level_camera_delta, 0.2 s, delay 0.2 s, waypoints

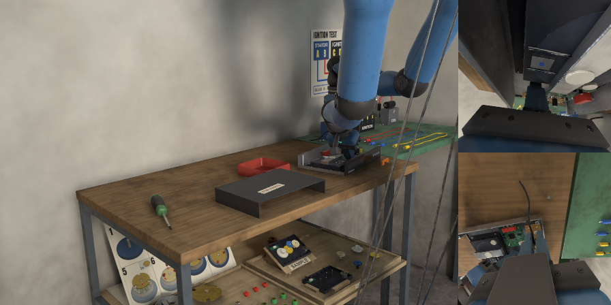R 386 318 1625, 0 100 0, 67 0 74, 11. L 403 404 1483, 38 82 44, -75 -1 66, 0. Base. Camera 427, -1 24 97, 100 4 0

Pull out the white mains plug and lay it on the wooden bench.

R466499525500500499489 L500504500499500500501 B500500500
